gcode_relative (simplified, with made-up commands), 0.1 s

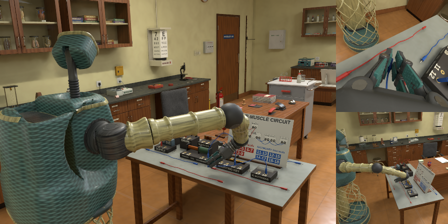R 785 -208 74, -49 61 -62, 78 63 1, 11. Base. Camera -623 -1144 817, 72 65 -24, 66 -75 -4

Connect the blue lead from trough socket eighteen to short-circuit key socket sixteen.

G91 G1 X1.3 Y-1.0 Z8.4 A-2.2 B-1.7 C2.3 S5.8
